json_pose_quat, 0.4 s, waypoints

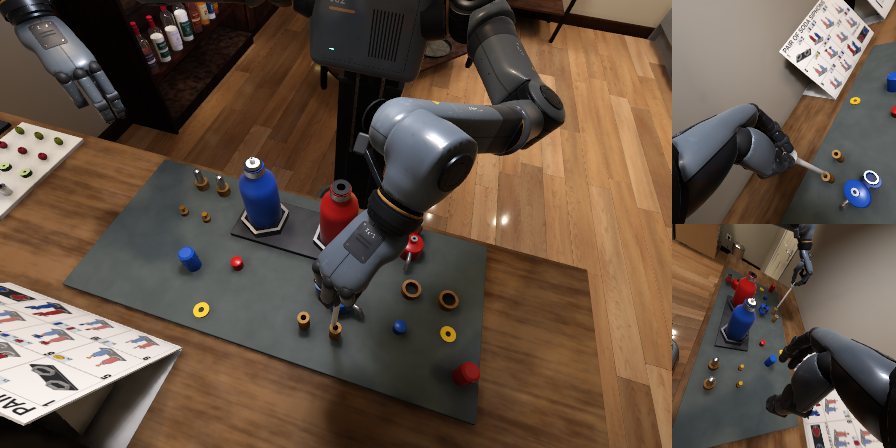R 532 -381 307, 0 0 -100, 51 86 0, 54, tips 17 11 124, 27 82 125, 6 82 125, -13 41 66. L 719 115 261, 0 0 -100, -87 49 0, 1, tips 17 -37 124, 24 -54 124, 6 -54 125, -13 -41 60. Base. Camera 910 147 704, -54 -13 -83, -28 96 4
{"right": {"position": [0.532, -0.381, 0.307], "rotation": [0.000, 0.263, 0.965, -0.001], "gripper": 0.054, "thumb": [0.017, 0.011, 0.124], "index": [0.027, 0.082, 0.125], "middle": [0.006, 0.082, 0.125], "ring": [-0.013, 0.041, 0.066]}, "left": {"position": [0.719, 0.115, 0.261], "rotation": [0.002, -0.505, 0.863, 0.000], "gripper": 0.001, "thumb": [0.017, -0.037, 0.124], "index": [0.024, -0.054, 0.124], "middle": [0.006, -0.054, 0.125], "ring": [-0.013, -0.041, 0.060]}, "base": [0.000, 0.000, 0.000]}

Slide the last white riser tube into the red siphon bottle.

{"right": {"gripper": 0.055, "index": [0.027, 0.083, 0.125]}, "left": {"position": [0.661, 0.099, 0.333], "rotation": [0.002, -0.465, 0.885, 0.003], "gripper": 0.000, "thumb": [0.017, -0.043, 0.122], "index": [0.024, -0.052, 0.123], "middle": [0.006, -0.051, 0.124], "ring": [-0.013, -0.042, 0.059]}}
